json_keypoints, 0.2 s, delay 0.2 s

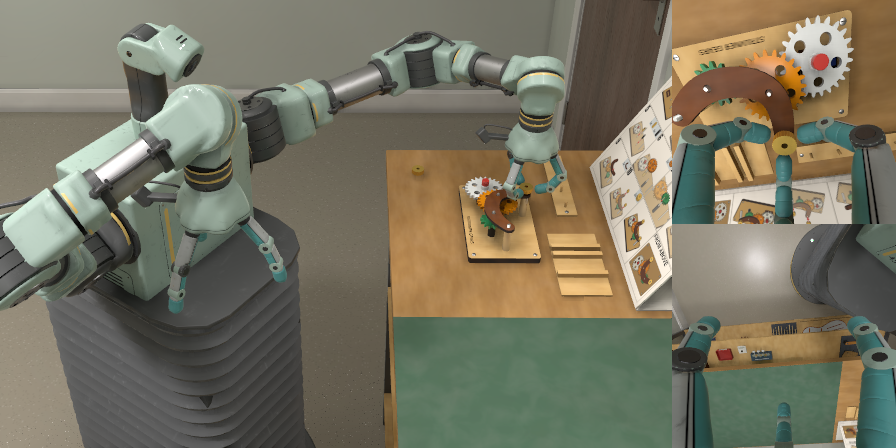R 333 -189 311, 0 0 -100, 0 100 0, 142, tips 0 -82 147, 71 41 147, -71 41 147. L 453 511 68, 0 0 -100, -82 57 0, 31, tips 0 24 133, 21 -12 132, -20 -12 132. Base. Camera 1038 -872 1163, -47 63 -63, 81 59 -1
{"right": {"points": [333.2, -188.7, 431.4, 332.9, -269.8, 311.4, 332.9, -107.7, 311.3], "thumb": [0.0, -81.8, 146.7], "index": [70.7, 40.8, 146.7], "middle": [-70.7, 40.8, 146.7]}, "left": {"points": [452.6, 510.8, 188.4, 431.7, 526.0, 68.5, 473.8, 496.5, 68.4], "thumb": [0.0, 23.7, 132.8], "index": [20.8, -11.8, 132.1], "middle": [-20.4, -11.8, 132.4]}, "base": [0.0, 0.0, 0.000]}

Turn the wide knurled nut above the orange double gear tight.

{"right": {"points": [333.0, -188.9, 431.3, 332.8, -269.8, 311.3, 332.8, -107.7, 311.4]}, "left": {"points": [453.1, 510.9, 188.8, 434.1, 508.2, 68.8, 471.4, 513.8, 68.7], "thumb": [0.0, 15.9, 132.8], "index": [14.3, -8.5, 132.2], "middle": [-13.9, -7.6, 132.5]}, "base": [0.2, 0.0, 0.000]}
